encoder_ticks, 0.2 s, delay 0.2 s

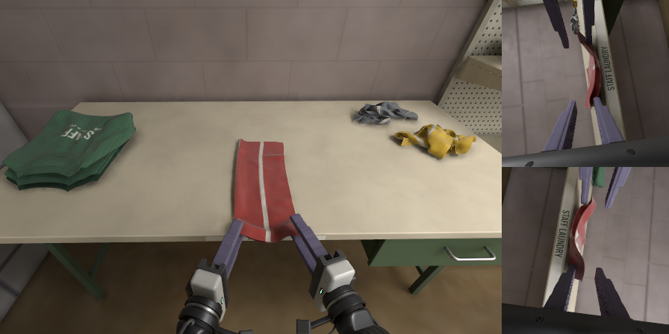R joints -18 8 -16 111 23 -5 -110, 504 -105 859, 95 32 -5, 5 0 100, 36. L joints 3 25 -55 110 -69 -41 -3, 487 32 861, 96 -29 -5, -6 0 -100, 32. Torso joints 356. Base. Head 0 40. Camera 155 0 1334, 77 0 -64, 0 -100 0
1844,2135,1871,3314,2306,1994,801,36,2078,2330,1418,3296,1265,1581,2012,32,356,0,0,2048,2048,2503

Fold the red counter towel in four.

1844,2135,1871,3313,2306,1994,801,28,2078,2330,1418,3296,1265,1581,2012,24,356,0,0,2048,2048,2502
